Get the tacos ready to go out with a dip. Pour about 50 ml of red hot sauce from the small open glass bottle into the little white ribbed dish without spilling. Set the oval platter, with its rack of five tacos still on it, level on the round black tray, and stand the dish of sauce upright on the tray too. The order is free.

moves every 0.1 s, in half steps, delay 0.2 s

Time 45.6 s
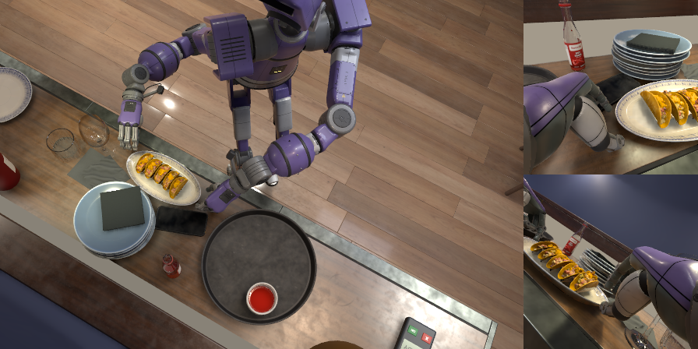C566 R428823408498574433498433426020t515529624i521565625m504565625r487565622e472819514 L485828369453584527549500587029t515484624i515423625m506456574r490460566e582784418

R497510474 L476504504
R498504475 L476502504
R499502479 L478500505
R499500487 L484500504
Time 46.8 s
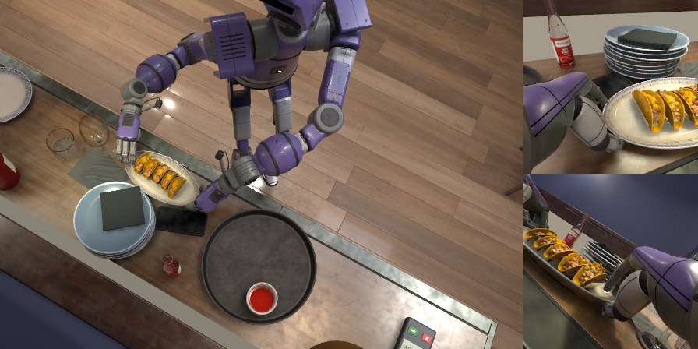C566 R427827400497574433498433426017t514528624i521560626m504561625r487560622e469821509 L478830371453584527549499587028t514483624i515424625m506456572r490460564e575784420

Ri500494500m499500500r500495500
Rt502503500i500499500m500499500r500495500 Lm500500497r500500497
Rt503508499i499498499m500498499
Lm500500497r500499498
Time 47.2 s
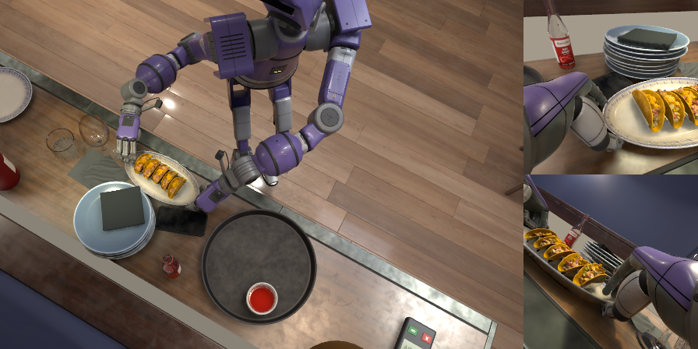C566 R427827400497574433498433426013t513527624i521553626m504558626r487554622e469821509 L478830371453584527549499587027t514482624i514424625m506456569r490460561e575784420

hold
Ri500499499
Lm500499499r500499499
hold
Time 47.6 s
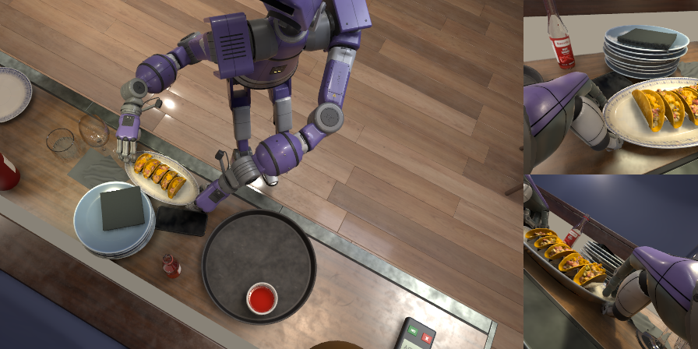C566 R427827400497574433498433426012t513528624i520551624m504559626r487551622e469821509 L478830371453584527549499587027t514482624i514424625m506456565r490459558e575784420

hold
hold
hold
hold
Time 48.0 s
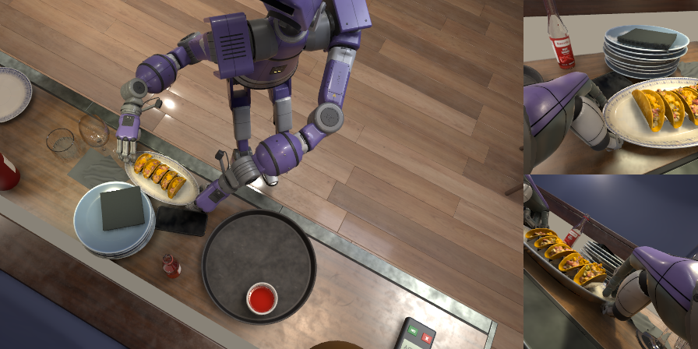C566 R427827400497574433498433426011t513528624i520550624m504559626r487551622e469821509 L478830371453584527549499587028t514482624i514424625m506455565r490458557e575784420

R504492499 L499490504
R508482502 L502480507
R510470503501498498500 L506468508
R511464505 L508464508
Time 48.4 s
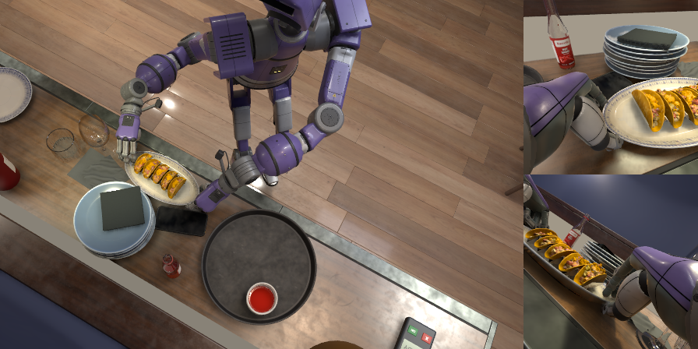C566 R427826400497574433498433426011t513528624i520550624m504557625r487551622e469821510 L478829371453584527549499587026t513481624i514424625m506455565r490458557e577783419

R513462506 L508462510
R511464505 L508464510t501497499i501504500
R510470503 L506470508t501498499i501503500m500500501r500500501
R510476503 L504476507t501499500m500501502r500500502
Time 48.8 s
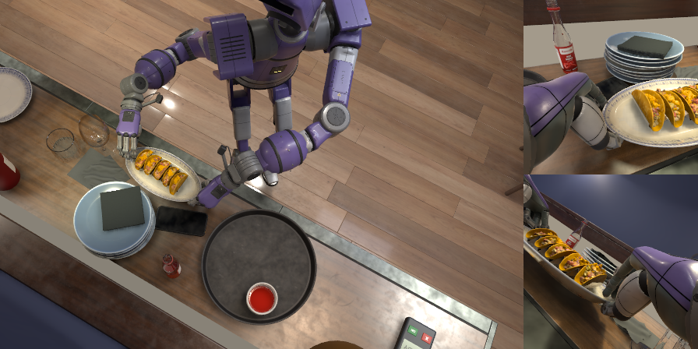C566 R429820402498574433498433426010t513528624i520550624m504557625r487551622e467818512 L480822372453584527549499587025t513480624i514424625m506455565r490458557e581779418

R506486502t503507498 L503484505r500501502
R504492501 Lt502497500i502506500
Lt502496500i502505500r500500499
Lt501496500m500500499
